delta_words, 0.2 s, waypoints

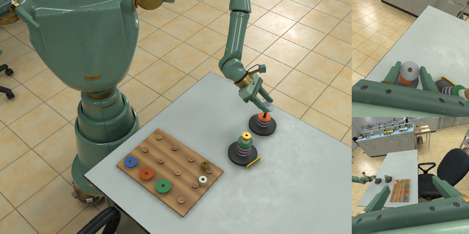R -394 525 738, 74 48 -46, -51 -4 -86, 110. L 349 982 946, 71 63 -33, -42 -1 -91, 49. Base. Camera 1106, 0 74 67, 100 0 0

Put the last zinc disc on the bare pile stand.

R right 0 tipaway 0 L down 31 tipaway 0 close 10 B500500500
